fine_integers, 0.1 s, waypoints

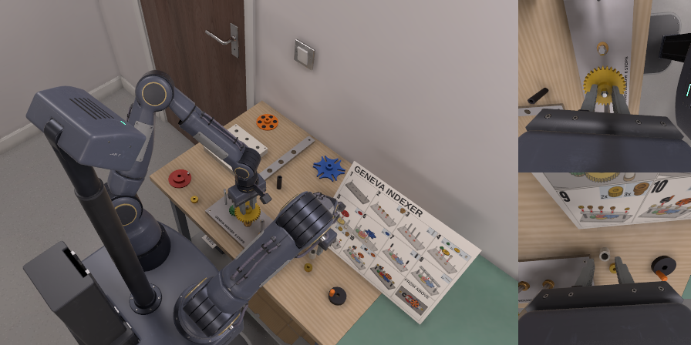R 454 -203 65, 0 0 -100, 1 -100 0, 38. L 381 23 113, -1 0 -100, -99 16 1, 26. Base. Camera -132 -559 1292, 43 44 -79, 72 -69 0
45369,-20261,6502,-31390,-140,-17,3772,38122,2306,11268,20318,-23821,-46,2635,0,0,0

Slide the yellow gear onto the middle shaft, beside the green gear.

45382,-20314,6516,-31412,3,20,3772,38046,2306,7147,20375,-23899,-127,1,31,-87,8
